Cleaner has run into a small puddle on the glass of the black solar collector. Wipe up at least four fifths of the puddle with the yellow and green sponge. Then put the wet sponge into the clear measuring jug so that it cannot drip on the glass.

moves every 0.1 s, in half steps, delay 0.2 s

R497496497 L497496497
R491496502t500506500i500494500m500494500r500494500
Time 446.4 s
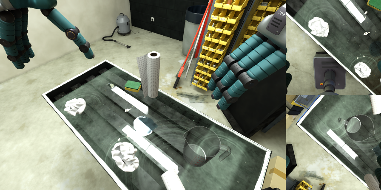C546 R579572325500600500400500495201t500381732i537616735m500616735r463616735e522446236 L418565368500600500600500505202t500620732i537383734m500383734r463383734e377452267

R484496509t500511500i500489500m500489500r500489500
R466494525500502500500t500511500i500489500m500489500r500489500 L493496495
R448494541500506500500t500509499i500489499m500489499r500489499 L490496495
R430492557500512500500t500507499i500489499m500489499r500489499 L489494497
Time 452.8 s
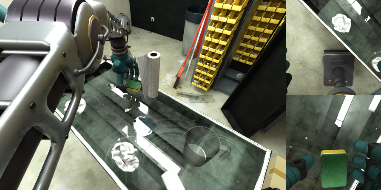C546 R470650424504599510533490594088t500440732i537557734m500557734r463557734e466525310 L384555361500600499600500505202t500620732i537383734m500383734r463383734e358442254

Rt500515500m500489500r500514500
Rt500516501m500491501r500515501
Rt500516500m500491501r500515500
Rt500516500m500491501r500515500
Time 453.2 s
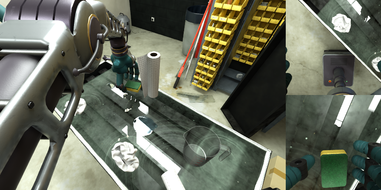C546 R470650424504599510533489594078t500446732i537557734m500552735r463563735e466525309 L383555361500600499600500505202t500620732i537383734m500383734r463383734e358442254

Rt500512499m500490500r500516499
Rm500489500r500515499
Rm500489499r500512499
Rm500490499r500509500
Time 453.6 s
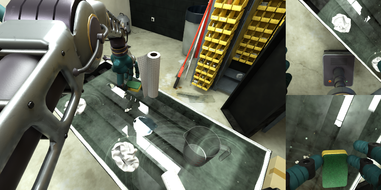C546 R470650424504599510533489594052t500462732i537557734m500542736r463582735e466524309 L383555361500600499600500505202t500620732i537383734m500383734r463383734e358442254

Rt500503500r500507500
Rr500506500
Rr500506500
Rm500495499
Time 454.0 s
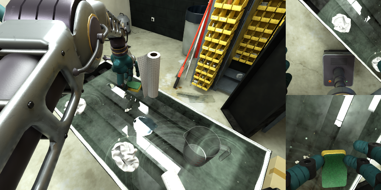C546 R470650424504599510533489594044t500464732i537557734m500536736r463593734e466524309 L383555361500600499600500505202t500620732i537383734m500383734r463383734e358442254

R499496496
R499486493
R496474487500502500500
R486464467500504500500
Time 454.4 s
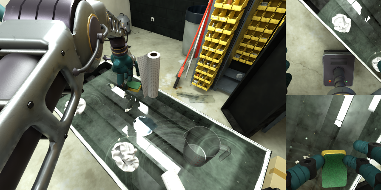C546 R470649424504599510533489594043t500464732i537557734m500535736r463598735e466524309 L383555361500600499600500505202t500620732i537383734m500383734r463383734e358442254

R479460444500504500500
R472462426500506500500
R468474410497512500500
R465488397497518500500
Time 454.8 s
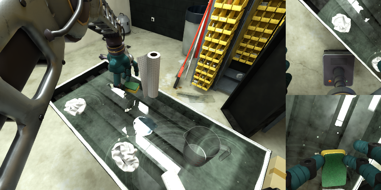C546 R467643416504599511536489593042t500464732i537557734m500535736r463598734e465509306 L384555361500600499600500505202t500620732i537383734m500383734r463383734e358442254

R469496391497520500500
R482496387494518500500
R499496385494518500500
R516498386494520500500
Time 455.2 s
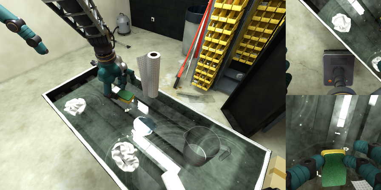C546 R460641394505599512548487587042t500464732i537557734m500535736r463598734e460486298 L383555361500600499600500505202t500620732i537383734m500383734r463383734e358442255

R535500389493520501500
R547502394493518501500
R552510400493518501500
R553520410494516500500
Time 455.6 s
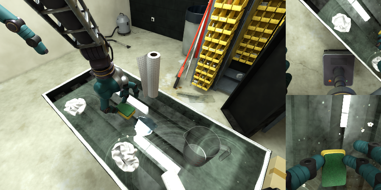C546 R464642370506599511560488579042t500464732i537557734m500535736r463598734e459471288 L383555361500600499600500505202t500620732i537383734m500383734r463383734e358442255

R541534431
R525538456
R511528479
R503512495
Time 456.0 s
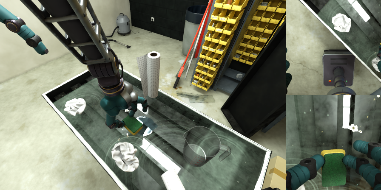C546 R474648352506599510567489574042t500464732i537557734m500535736r463598734e463465285 L383555361500600499600500505202t500620732i537383734m500383734r463383734e358442255

hold
hold
hold
hold
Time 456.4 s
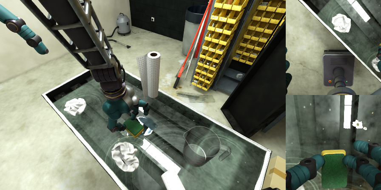C546 R475651351506599508567489574042t500464732i537557734m500535735r463598734e464468286 L383555361500600499600500505202t500620732i537383734m500383734r463383734e358442255

R505498503
R512498511
R523498523
R531498531
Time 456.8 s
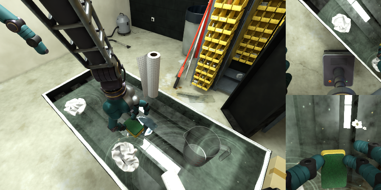C546 R475651352507599508567490574042t500464732i537557734m500535735r463598734e464468286 L383555361500600499600500505202t500620732i537383734m500383734r463383734e358442255

R536498537
R539498540500502500500
R537498539
R538498536
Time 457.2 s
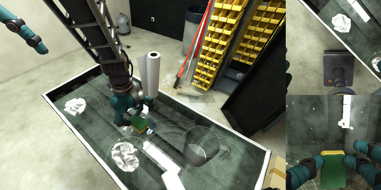C546 R482651359507600507567490574042t500464733i537557734m500535735r463598734e468471288 L383555361500600500600500505202t500620732i537383734m500383734r463383734e358442254

R542498529
R547498517
R548498497
R545498478
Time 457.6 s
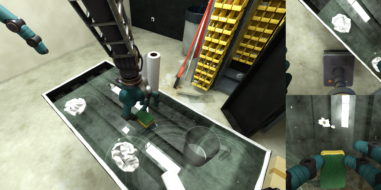C546 R491651366507600506567491574042t500464732i537557734m500535735r463598734e473475291 L383555361500600500600500505202t500620732i537383734m500383734r463383734e358442254

R533498462
R515498451
R491498451
R471498453
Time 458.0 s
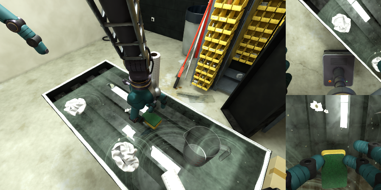C546 R499651361506600508567490573042t500464732i537557734m500535735r463598734e480474289 L384555361500600499600500505202t500620732i537383734m500383734r463383734e358442254

R461498457
R458498459
R455498465
R456498475
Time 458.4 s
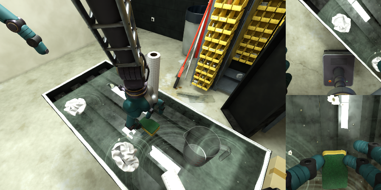C546 R493651352507599509567489573042t500464732i537557734m500535735r463598734e477469286 L384555361500600499600500505202t500620732i537383734m500383734r463383734e358442255

R464498484
R475498490
R488498495
hold
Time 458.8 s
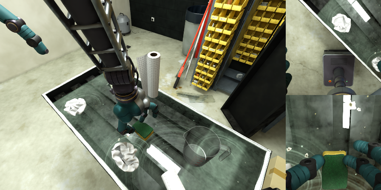C546 R486651347507599508567489573042t500464732i537557734m500535735r463598734e471467285 L383555361500600499600500505202t500620732i537383734m500383734r463383734e358442255

hold
R497492500
R497482500
R497456500
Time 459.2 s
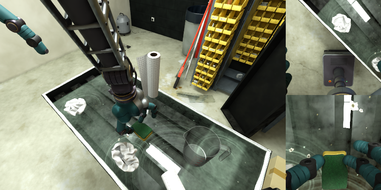C546 R485651347507599508567490573042t500464732i537557734m500535735r463598734e470467285 L383555361500600499600500505202t500620732i537383734m500383734r463383734e358442255

R499428499500498500500
R500402497503496503500
R500388494505496506500
R506386495511494515500e557434422
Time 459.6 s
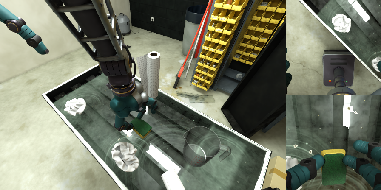C546 R484640348506599509566489574042t500464732i537557734m500535735r463598734e470461280 L384555361500600499600500505202t500620732i537383734m500383734r463383734e358442255

R510392491516492524500e581442414
R522400486520492528500e606452405
R532404479520492531500e616464402
R544416474520492531500e609478408
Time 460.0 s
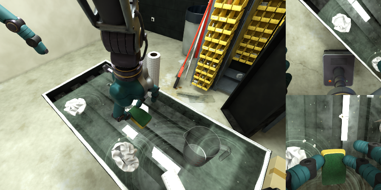C546 R485616346494598519564489576042t500464732i537557734m500535735r463598734e481445262 L383555361500600499600500505202t500620732i537383734m500383734r463383734e358442255

R551432470518494529500e592490423
R554446468517494531500e574498439
R563456465517494531500e561506457
R572470460518494529500e549512477
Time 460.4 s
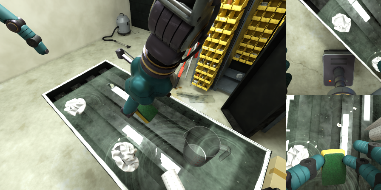C546 R494600341474591532561490578042t500464732i537557734m500535735r463598734e503438240 L384555361500600499600500505202t500620732i537383734m500383734r463383734e358442255

R577480458518494529500e542520502
R579490456518494529500e546532521
R580498455517494531500e556546533
R583504455517496531500e567560542
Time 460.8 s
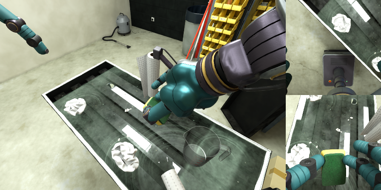C546 R509594333454578542559491580042t500464732i537557734m500535735r463598734e513439233 L384555361500600499600500505202t500620732i537383734m500383734r463383734e358442255

R588508451518496532500
R591510448519494534500
R594510446518494535500
R591510448517494531500
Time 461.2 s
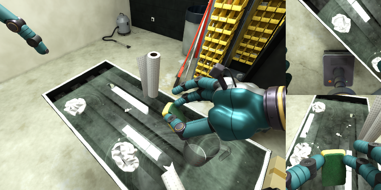C546 R527595323436560548556494582042t500464732i537557734m500535735r463598734e527450239 L384555361500600500600500505202t500620732i537383734m500383734r463383734e358442255

R578508455512496522500
R557504462506500513500
R534500475504502507500
R519498486
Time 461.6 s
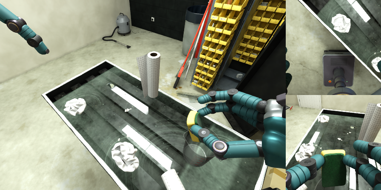C546 R545596313424542550553496585042t500464732i537557734m500535735r463598734e544470244 L384555361500600500600500505202t500620732i537383734m500383734r463383734e358442255

hold
hold
hold
hold
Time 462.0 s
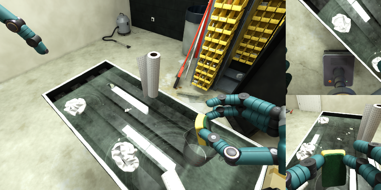C546 R549596311424540551554496584042t500464732i537557734m500535735r463598734e549474244 L384555361500600500600500505202t500620732i537383734m500383734r463383734e358442255

hold
R497496497
R497496500
hold
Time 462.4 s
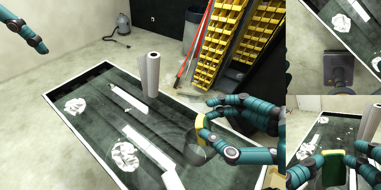C546 R549597311424540551554496584042t500464732i537557734m500535735r463598734e549474244 L384555361500600499600500505202t500620732i537383734m500383734r463383734e358442255

hold
R497496497
hold
hold
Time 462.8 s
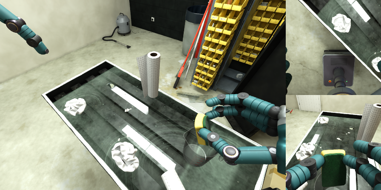C546 R549597311424540551554496584042t500464732i537557734m500535735r463598734e548474244 L384555361500600499600500505202t500620732i537383734m500383734r463383734e358442255

R499502499
R499510501
R500522503
R501534501
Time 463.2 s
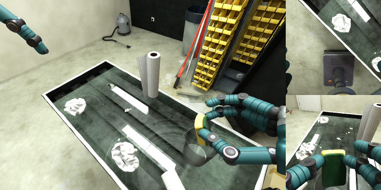C546 R549597311424540551554496584042t500464732i537557734m500535735r463598734e549474244 L384555361500600499600500505202t500620732i537383734m500383734r463383734e358442255

R503540497
R503542495
R503540495e512538519
R502540496
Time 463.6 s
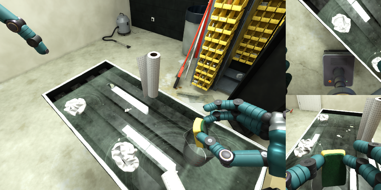C546 R550606312423540551554496584042t500464732i537557734m500535735r463598734e551480246 L384555361500600499600500505202t500620732i537383734m500383734r463383734e358442255

R502536496
R502528496
R502518496
R499510496
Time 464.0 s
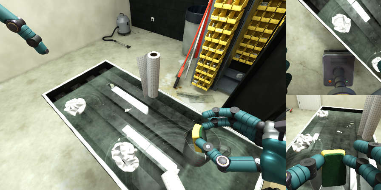C546 R551615312423539551554496584042t500464732i537557734m500535735r463598734e554488249 L384555361500600500600500505202t500620732i537383734m500383734r463383734e358442255

R499504496
hold
hold
Rt500492499m500508499
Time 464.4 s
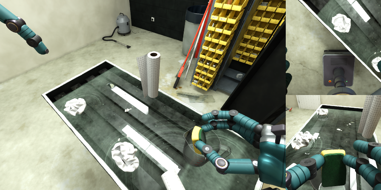C546 R551618311424540551554496584042t500464732i537557734m500535735r463598734e555491250 L384555361500600499600500505202t500620732i537383734m500383734r463383734e358442255

Rt500481501m500511501
Rt500481501m500511501
Rt500480501m500512501
Rt500481499m500511500
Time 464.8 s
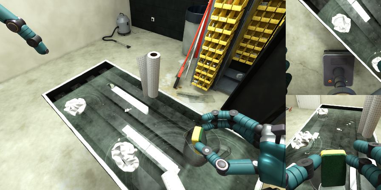C546 R551618311424540551554496584060t500454733i537557734m500543736r463598734e555491250 L384555361500600499600500505202t500620732i537383734m500383734r463383734e358442255

Rt500482499m500511500
Rm500511499
Rm500511499
Rm500510499
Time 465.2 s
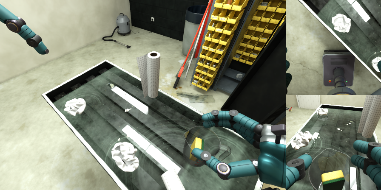C546 R551618311424540551554496584094t500433733i537557734m500555736r463598734e555490250 L384555361500600499600500505202t500620732i537383734m500383734r463383734e358442255

Rm500510499
hold
hold
R497494497
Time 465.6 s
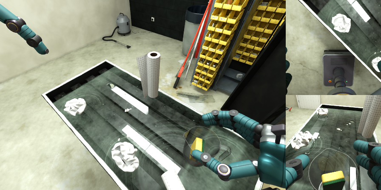C546 R551618311424540551554496584110t500428732i537557734m500567735r463598734e555490250 L384555361500600499600500505202t500620732i537383734m500383734r463383734e358442255

R497482497
R502464496
R510438491
R519418483
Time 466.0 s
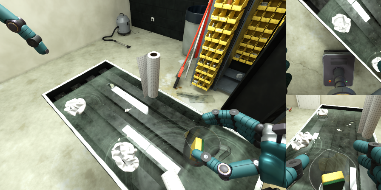C546 R551616311424540551554496584113t500428732i537557734m500570735r463598734e555490249 L384555361500600499600500505202t500620732i537383734m500383734r463383734e358442255

R533410474
R541414468e494472478
R546426470e499486484
R541440471
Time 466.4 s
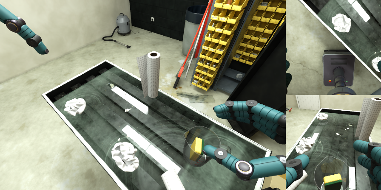C546 R557599307425541551555496584113t500428732i537557734m500570735r463598734e552479244 L384555361500600499600500505202t500620732i537383734m500383734r463383734e358442255

R531458478
R518474484
R505488493
hold
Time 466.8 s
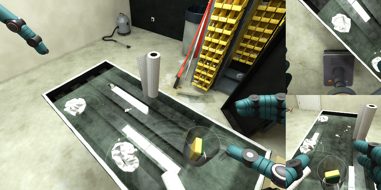C546 R565588302425541551554496584113t500428732i537557734m500570735r463598734e551475239 L384555361500600499600500505202t500620732i537383734m500383734r463383734e358442255

hold
hold
hold
hold
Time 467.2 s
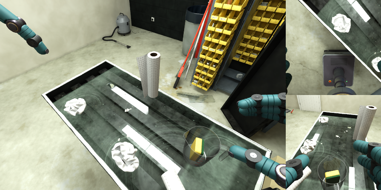C546 R566588302424540551554496584113t500428732i537557734m500570735r463598734e552475239 L384555361500600499600500505202t500620732i537383734m500383734r463383734e358442255

R497496497
hold
hold
hold
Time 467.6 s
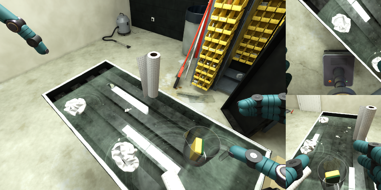C546 R566588301424540551554496584113t500428732i537557734m500570735r463598734e552475239 L384555361500600499600500505202t500620732i537383734m500383734r463383734e358442255

hold
hold
hold
hold
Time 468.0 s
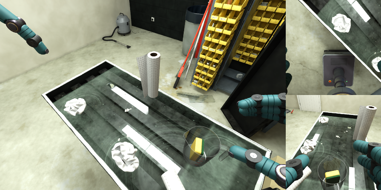C546 R566588302424540551554496584113t500428732i537557734m500570735r463598734e552475239 L384555361500600499600500505202t500620732i537383734m500383734r463383734e358442255

hold
hold
hold
hold
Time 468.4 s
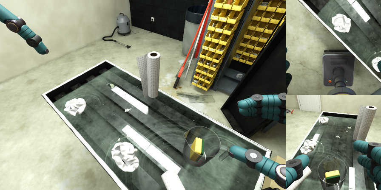C546 R566588302424540551554496584113t500428732i537557734m500570735r463598734e552475239 L384555361500600499600500505202t500620732i537383734m500383734r463383734e358442255

done
